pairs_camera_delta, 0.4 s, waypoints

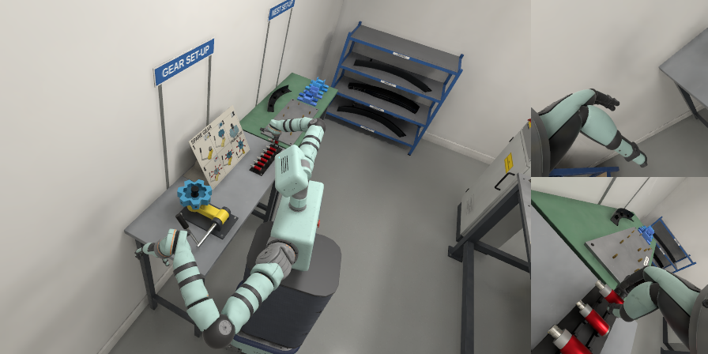R 56 -222 2015, -15 70 69, 38 -61 70, 13, tips 13 27 104, 17 53 105, 4 53 105. L -392 290 1140, -15 70 69, 96 28 -8, 81, tips 13 10 103, 18 -89 104, 3 -89 105. Base. Camera 1301, 15 -70 -69

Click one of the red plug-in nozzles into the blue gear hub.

R: position x=-63 y=+26 z=-80 rotation rx=+3.4 ry=-12.9 rz=-12.5 grip=-13 thumb thumb_x=+2 thumb_y=+23 thumb_z=-10 index index_x=+0 index_y=-15 index_z=-6 middle middle_x=+0 middle_y=-9 middle_z=-4 | L: position x=+0 y=+1 z=+0 rotation rx=+0.1 ry=+0.0 rz=+0.0 | base forward=+0 left=+0 turn_left=+0.0
